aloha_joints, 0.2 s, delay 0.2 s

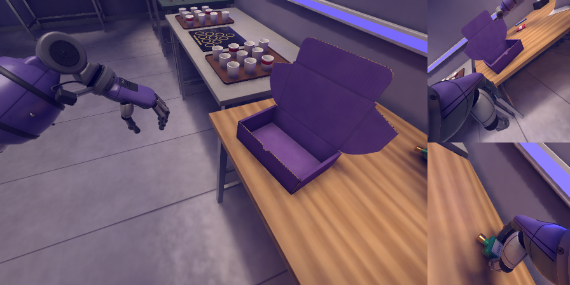R joints 81 73 -61 59 57 -48 32, 508 -667 35, -11 -14 -99, 79 -61 0, 39, tips 16 19 124, 21 73 125, 4 73 125, -13 73 122. L joints 83 46 -41 94 87 -81 -38, 535 173 126, 0 1 -100, -29 96 1, 47, tips 15 -15 124, 21 -78 126, 4 -78 125, -13 -79 121. Torso joints 377. Base. Head 0 49. Camera 181 0 472, 65 0 -76, 0 -100 0
[1.442, 0.796, -0.711, 1.642, 1.526, -1.420, -0.663, 0.49, 0.015, -0.015, 0.124, 0.021, -0.078, 0.126, 0.004, -0.078, 0.125, -0.013, -0.079, 0.121, 1.418, 1.270, -1.062, 1.033, 0.987, -0.839, 0.567, 0.41, 0.016, 0.019, 0.124, 0.021, 0.073, 0.125, 0.004, 0.073, 0.125, -0.013, 0.073, 0.122, 0.377, 0.000, 0.000, 0.000, 0.001, 0.860]

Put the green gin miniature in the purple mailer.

[1.441, 0.796, -0.711, 1.642, 1.526, -1.420, -0.663, 0.49, 0.015, -0.015, 0.124, 0.021, -0.077, 0.126, 0.004, -0.078, 0.125, -0.013, -0.079, 0.121, 1.369, 1.562, -1.025, 1.444, 1.323, -0.858, 0.230, 0.25, 0.015, 0.036, 0.121, 0.021, 0.064, 0.123, 0.004, 0.067, 0.123, -0.012, 0.070, 0.121, 0.377, 0.000, 0.000, 0.000, 0.003, 0.860]
